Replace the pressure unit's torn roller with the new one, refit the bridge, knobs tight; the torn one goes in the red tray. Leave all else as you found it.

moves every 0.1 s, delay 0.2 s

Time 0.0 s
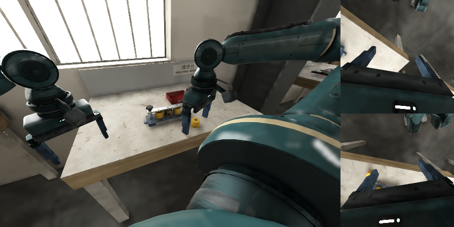C535 R523569327500600499430499428110e594506306 L438570304500600500430500428110e400522239 E454536

hold
B500499499
B502497498
B504493496
B505490494
B507487492
B509484490
B510480488
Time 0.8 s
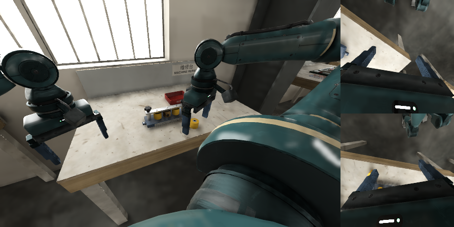C535 R523569327500600499430499428110e595506307 L438570304500600500430500428110e400522241 E454535

B512477486
B513475485
B514473483
B515471482
B516469480
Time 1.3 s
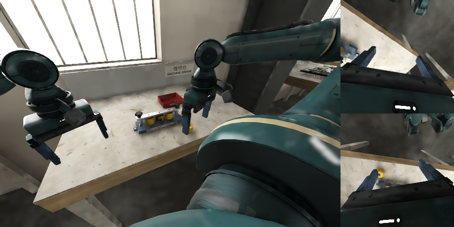C535 R523569327500600499430499428110e596506307 L438570304500600500430500428110e400522242 E454535

B518466479
B518465479
B519463478
B519463477
B519462476
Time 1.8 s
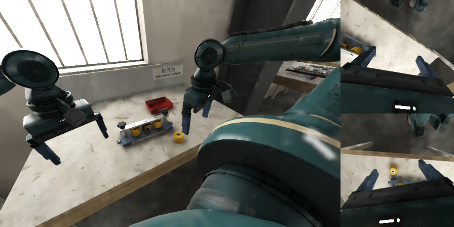C535 R523569327500600499430499428110e596506307 L438570304500600500430500428110e400522243 E454535

B520462476
B520462477
B519462477
B519462477
B519463477
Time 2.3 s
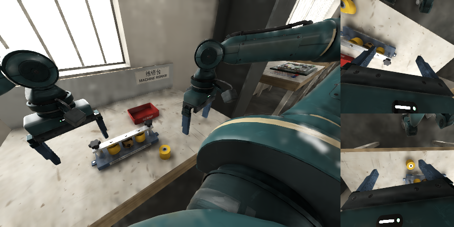C535 R523569327500600499430499428110e596506307 L438570304500600500430500428110e401522243 E454536

B519463477
B519464478
B518466479
B516468480
B515471482
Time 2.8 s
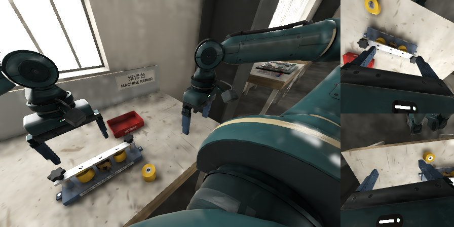C535 R523569327500600499430499428110e596506307 L438570304499600500430500428110e400522242 E454536

B514473483
B513475484
B512477486
B511480488
B509484490
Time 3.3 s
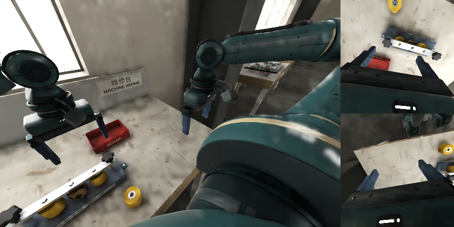C536 R523569327500600499430499428110e595506307 L438570304499600500430500428110e400522241 E454536

B507487492
B505490494
B504493495
B502496497
hold
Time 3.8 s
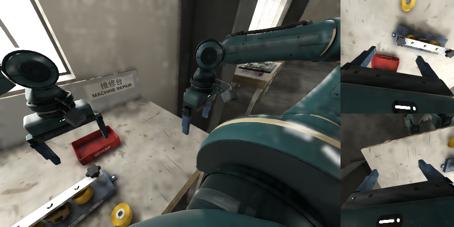C535 R523569327500600499430499428110e595506306 L438570304499600500430500428110e400522240 E454536

hold
hold
hold
hold
E507501
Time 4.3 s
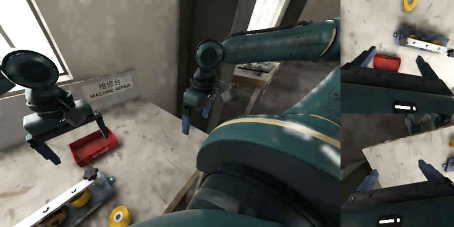C535 R523569327500600499430499428110e594506306 L438570304500600500430500428110e400522239 E454535

E528506
E560513
E593520
E615525
E620526
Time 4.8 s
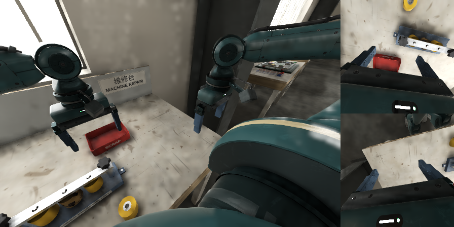C538 R542568320499600499417499444110e608505285 L455569316500600501417500444110e404521260 E466538

E606523
E577516
hold
hold
hold
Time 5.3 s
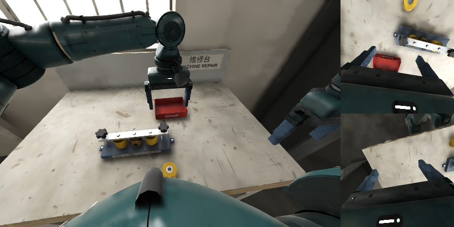C544 R582565288499600500400499492110e622502225 L503567327500600501400500493110e432518304 E495544

hold
hold
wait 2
L485503498500513500460
L468507496500528500460
L458509495500536500460
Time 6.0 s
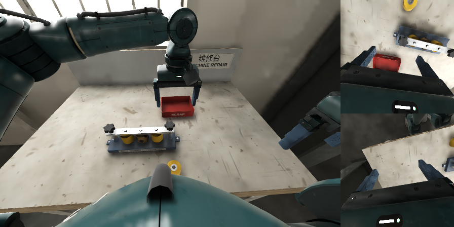C545 R583565286499600500400499495110e621502222 L505567327500600501400500498110e431519306 E497545

L453510494500540500467
L452511494499541500500e455512486
L451511494499543500500
L452510494500542500500
L452510494500543501500
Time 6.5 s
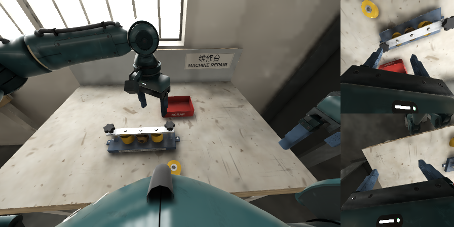C545 R583565286499600500400499495110e621502222 L480572325501600501423500564067e406526300 E497545

L453511494500542501500
L453510494499542500500e463511471
L453510494499542500500e466509469
L455510494500540500500e471509469
L463508495500533500500
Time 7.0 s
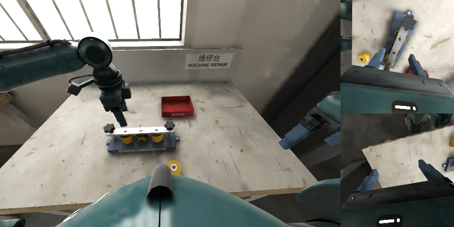C545 R583565286499600500400499495110e621502222 L454578321501600500493500600065e385534285 E497545

L474505497500524500500
L487503499500513501500
L496501500
L500500500
L500500500500500500500
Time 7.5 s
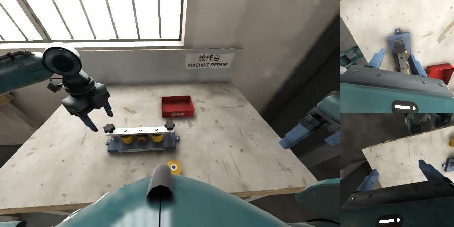C545 R583565286499600500400499495110e621502222 L439581320500600500538500593065e378536276 E497545

hold
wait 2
R500501502500501502500
R499501504501502504500e506509502
R498502506502503505500e510516503
R497504508502504506500e511520505
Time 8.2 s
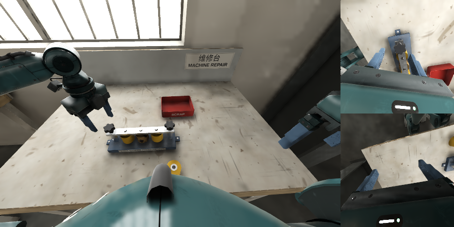C545 R583566287496600500400496496110e623504222 L439581320500600500538500593065e378537276 E497545

R496504510501504508500e512523507
R494504512501505510500e513528511
R492506514501505510500e514532514
R490507516500504510500e514534518
R487507518499503511500e512535523
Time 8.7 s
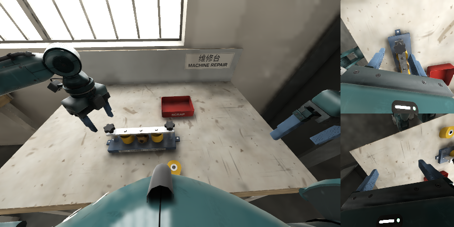C545 R580568293481598504402481504110e630518227 L439581320500600500538500593065e378537276 E497545

R483507519499503511500e509536527
R479507520498502510500e506535533
R475506521497500509500e502532540
R471506522497499508500e498531543
R467505522496498506500
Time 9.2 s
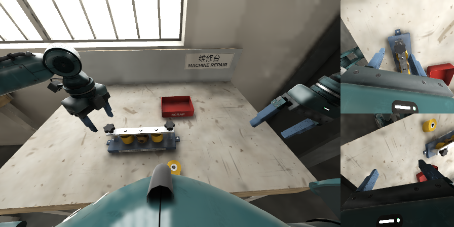C545 R569572304462593501408463509110e634537244 L439581320500600500538500593065e378537276 E497545

R465503521496497503500e488522551
R463502519497496500500e486503547
R462500517498495498500e481498548
R461499514498495496500e477497548
R462498512499495494500e473492546
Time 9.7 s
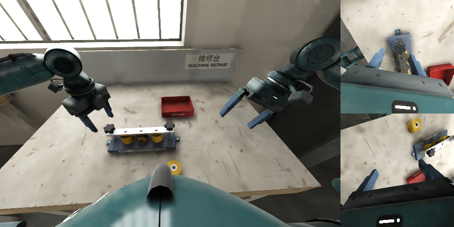C545 R549573315459591492409460505110e626546272 L439581320500600500538500593065e378537276 E497545

R465498511500496492500e471488542
R467498509501497491500e470485538
R471498508502497490500e469482532
R474498506503497489500e470478527
R477498505504498489500e472478522
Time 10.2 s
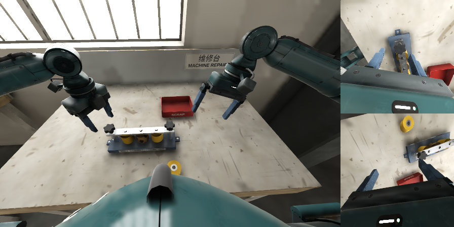C545 R530573321476597490403476498110e610540295 L439581320500600500538500593065e378537276 E497545

R481497505504499490500e475480517
R485498504504500491500e477482513
R488499504504500492500e480484510
R491498503504499494500e484488507
R494498502503500496500e489491504
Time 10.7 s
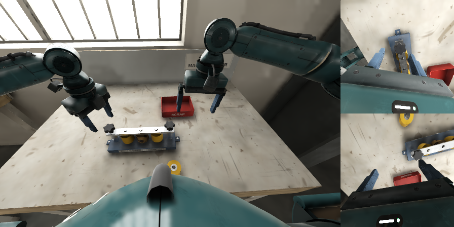C545 R521572324495600497400495495110e595528305 L439581320500600500538500593065e378537276 E497545

R496499501502500497500e494494502
R498500501
hold
hold
R498501499500498500460
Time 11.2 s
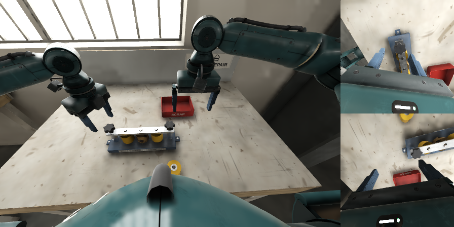C545 R519571324500600500400500495110e592525306 L439581320500600500538500593065e378537276 E497545

R487506499500490500460
R474512498500480501460
R466517498500473501467
R464518498500471500500
R469515497500476500500
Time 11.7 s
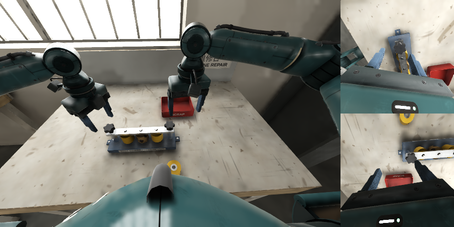C545 R509576324500600500405500468081e583528310 L439581320500600500538500593065e378537276 E497545

R477511498500482501500
R488506499500490501500
hold
hold
hold
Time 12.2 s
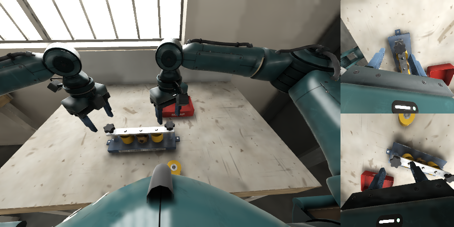C545 R499581323500600499418499442066e574531314 L439581320500600500538500593065e378537276 E497545

R501507501500515500500e500500500 L500505501500517500500
R502515502500530499500e501501500 L500510502500535499500
R502519502499537499500e502504500 L500513502500544499500
R502520502499540500500 L500513502501547500500
R502521503500542500500 L500513502501548500500
R502520502500540500500 L500513502500548500500
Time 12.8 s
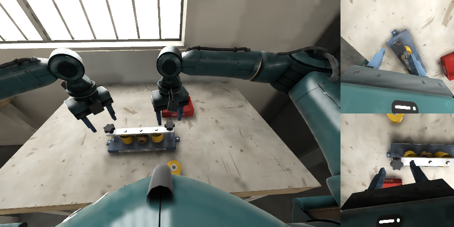C545 R499587324500600499401500484066e575533314 L439586320500600500579500561065e378539276 E497545

R501517502500534500500 L500514502500549499500e500504500
R501513502499526500500 L500514502500548499500e500502500
R500506501500514500500 L500511502500540500500
L500508501500531500500
L500504501501518500500
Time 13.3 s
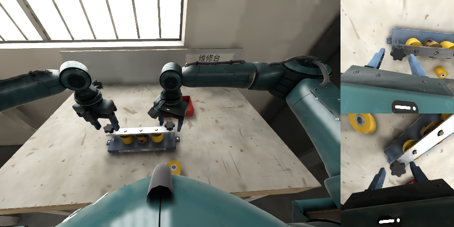C545 R500597325499600500410500544066e575537314 L439593321500600500597500476065e378542277 E497545

L500501500501506500500
L500500500
hold
R500500500499500500486 L500500500500500500487
R499500500 L502500500
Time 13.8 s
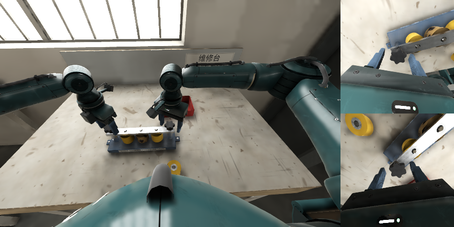C545 R500597325500600500411500545066e575537314 L439594322500600500589500454065e378542276 E497545

R498500500 L503500500
hold
hold
R500500499501500500460 L500500500500500500460
R500500499500500500460 L500500500500500500460
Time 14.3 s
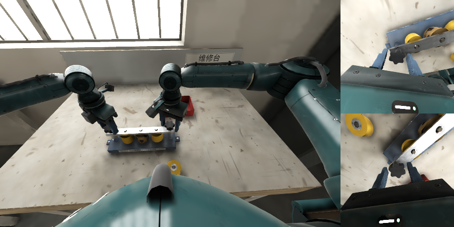C545 R500596325500600499411500545052e575537314 L440594322500600500589500454052e379543277 E497545

R500500500500500500460 L500500500500500500460
R500500500500500500490 L500500499499500499490
R500500500500500500490 L500500499499500499490
R500500500500500500490 L500500499500500500490
hold
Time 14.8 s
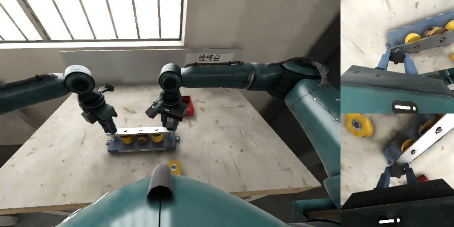C545 R499596324499600499411500545037e575537314 L440594322500600500589500454036e379543277 E497545

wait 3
R500500500501479500500 L500500500500476500500
R500500500501457500500e500499500 L500500500500452500500
R500500500501450501500 L500500499499444500500
R500500500501449501500 L500500499499442500500e500498500
R500500500501450501500 L500500499499443500500
R500500501502450502500 L500500499499444500500
